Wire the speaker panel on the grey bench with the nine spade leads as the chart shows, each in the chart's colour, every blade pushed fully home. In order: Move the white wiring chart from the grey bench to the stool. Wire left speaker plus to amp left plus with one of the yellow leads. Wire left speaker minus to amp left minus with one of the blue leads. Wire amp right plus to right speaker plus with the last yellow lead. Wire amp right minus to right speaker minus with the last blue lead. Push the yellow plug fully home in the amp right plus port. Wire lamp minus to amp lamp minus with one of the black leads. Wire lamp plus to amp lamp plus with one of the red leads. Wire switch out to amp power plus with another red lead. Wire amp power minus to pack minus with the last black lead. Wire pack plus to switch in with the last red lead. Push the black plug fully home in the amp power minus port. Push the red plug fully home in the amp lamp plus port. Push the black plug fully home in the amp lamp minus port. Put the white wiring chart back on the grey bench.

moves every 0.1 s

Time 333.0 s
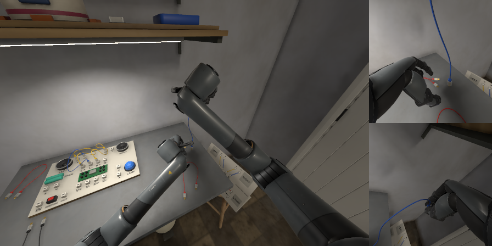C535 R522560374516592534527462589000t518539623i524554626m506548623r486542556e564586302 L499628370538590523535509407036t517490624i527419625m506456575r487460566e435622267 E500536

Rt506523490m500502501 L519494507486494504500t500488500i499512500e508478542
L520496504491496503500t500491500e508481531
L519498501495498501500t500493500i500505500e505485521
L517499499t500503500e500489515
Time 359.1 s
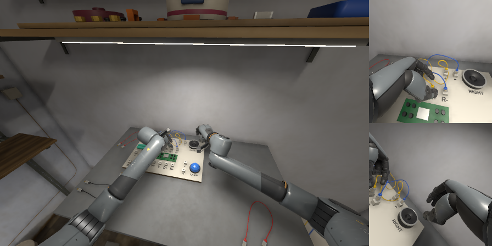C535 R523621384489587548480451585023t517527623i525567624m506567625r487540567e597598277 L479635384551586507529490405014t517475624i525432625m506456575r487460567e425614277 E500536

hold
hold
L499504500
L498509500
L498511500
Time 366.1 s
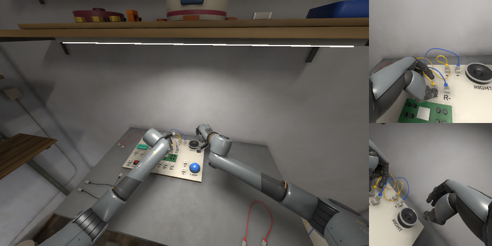C535 R523621384489587548480451585023t517527623i525567624m506567625r487540567e597598278 L479638385539592509529497404014t517474623i526431625m506456577r487460568e427614278 E500536

L499494501i500501500m500499502
L499488501i500502500m500499500r500500499
L500480501i500502500m500500499
L501470500i500502500m500501497
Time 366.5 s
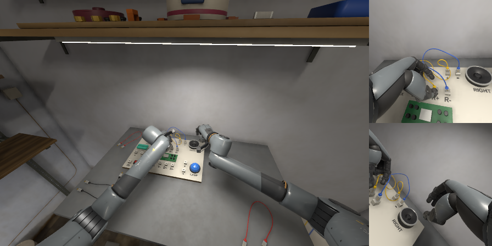C535 R523621384489587548480451585023t517527623i525567624m506567625r487540567e597598277 L479633385539592509529496405013t517473623i525432625m506455578r487460568e427613279 E500536

L500461500i500502500r500500499
L500452501i500502500
L501448501m500500499
L501451501500499501500
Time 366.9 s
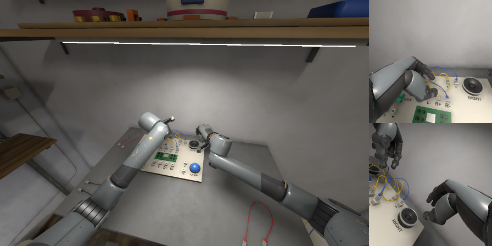C535 R523621384489587548480451585023t517527623i525567624m506567625r487540567e597598277 L479614385539592509530496405011t517473623i525434625m506456575r487460567e427609285 E500536

L501458500
L500470500499500500500e500487513
L500481500
L500491500
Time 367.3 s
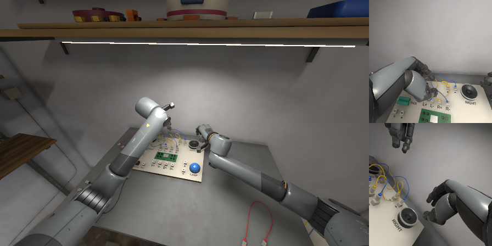C535 R523621384489587548480451585023t517527623i525567624m506567625r487540567e597598277 L479601385538592508530496405011t517473623i525434625m506456575r487460567e428603290 E500536

L500497500
hold
hold
R500494498 L498499498500502502500
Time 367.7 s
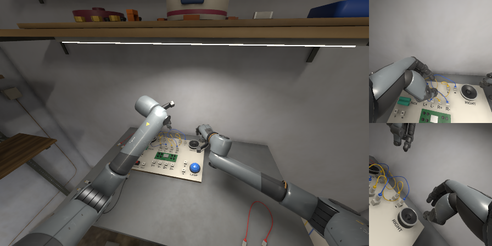C535 R523621384489587548480451585023t517527623i525567624m506567625r487540567e597598277 L479600385538592508530496405011t517473623i525434625m506456575r487460567e428603291 E500536

R499487496 L495498495501506503500
R500477492499500500500 L491496492502510505500
R501470488498501501500 L486495489502514507500
R506467484495503502500 L483494486501518509500
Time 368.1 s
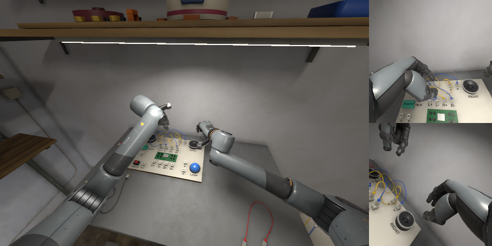C535 R523612381489588547481452585023t517527623i525567624m506567625r487540567e599595278 L475598382532595505517500401011t517473623i525434625m506456575r487460567e423603289 E500536

R511468481490504503500 L481492483501521510500
R518474478486506504500e518475500 L481491483502522510500
R523480476483508505500 L481492483502522511500
R524485476482508505500 L481493482502523511500
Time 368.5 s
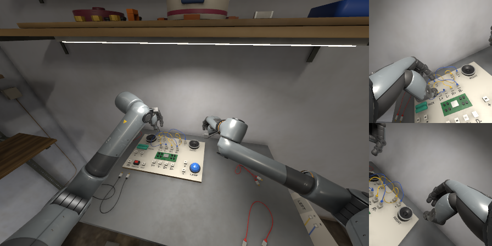C535 R530600371486594531492467594023t517527623i525567624m506567625r487540567e607586277 L466595374517598500484503401011t517473623i525434625m506456575r487460567e414600287 E500536

R520489480484506504500 L482492483502522510500
R515492486488505503500 L483493485501519509500
R510495491492504502500 L485494487501517508500
R505498496 L490496491501512506500
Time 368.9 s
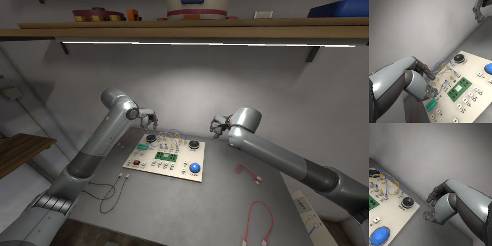C535 R536597364483597515500484599023t517527623i525567624m506567625r487540567e611581275 L459592368503600500455501411011t517473623i525434625m506456575r487460567e406597285 E500536

R502499499498500500500 L493498494500507504500
L497499497500504502500
hold
hold
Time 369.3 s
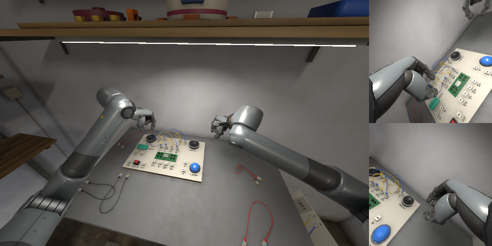C535 R537597364483598514500486599023t517527623i525567624m506567625r487540567e611580275 L457592366500600501449500414011t517473623i525434625m506456575r487460567e404596284 E500536

hold
hold
hold
R500501500
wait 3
Lt500501501i500498501
Lt499509502i501488502
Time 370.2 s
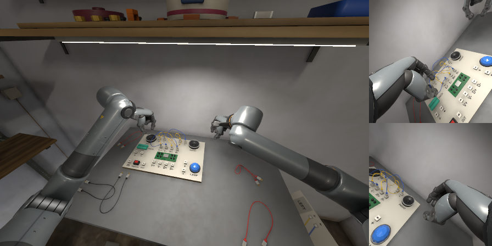C535 R537597364483598514500486599023t517527623i525567624m506567625r487540567e611580275 L457592366500600500449500414012t517473624i525434625m506456575r487460567e405596284 E500536

Lt499523502i502475502
Lt500533499i503467499
Lt501530496i503473496
hold
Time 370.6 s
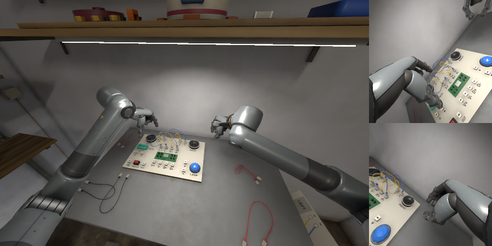C535 R537597364483598514500486599023t517527623i525567624m506567625r487540567e611580275 L457592366500600500449500414060t517505624i528400625m506456575r487460567e405596284 E500536

hold
hold
hold
hold
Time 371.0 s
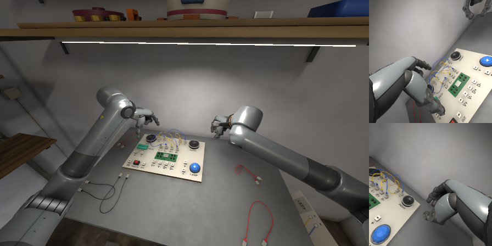C535 R537597364483598514500486599023t517527623i525567624m506567625r487540567e611580275 L457592366500600500449500414071t517513622i529394623m506456575r487460567e405596284 E500536

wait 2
B499500502
B497500510
B493500524
R498499499 L498499498 B489500540
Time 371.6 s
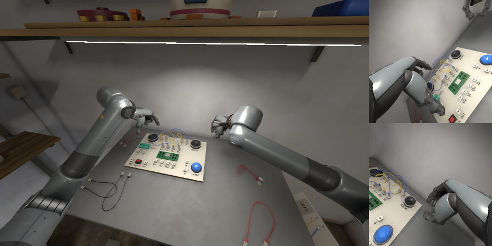C535 R537597364482598514500486599023t517527623i525567624m506567625r487540567e610580274 L456592366499600500449500414071t517513622i529394623m506456575r487460567e404596284 E500536

B485499552
B482499563
R498499498 L498500498 B479499569
B478499571
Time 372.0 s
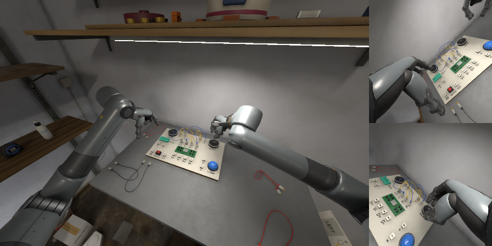C535 R537597364483598514500486599023t517527623i525567624m506567625r487540567e609580277 L456592366500600500449500414071t517513622i529394623m506456575r487460567e403596280 E500536

L500499499500499500500 B478498573
B479498572
B480499566
B483499555
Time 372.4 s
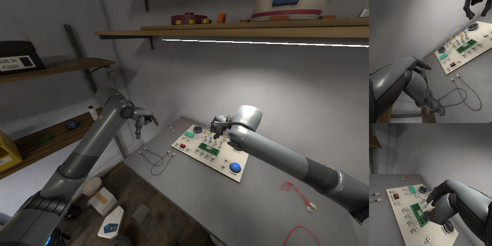C535 R536597364483598514500486599023t517527623i525567624m506567625r487540567e611580275 L456592366500600500450500414071t517513622i529394623m506456575r487460567e405596284 E500536

L502500500 B486499544
L504500501 B490499533
R502501501 B495500518
R502501501
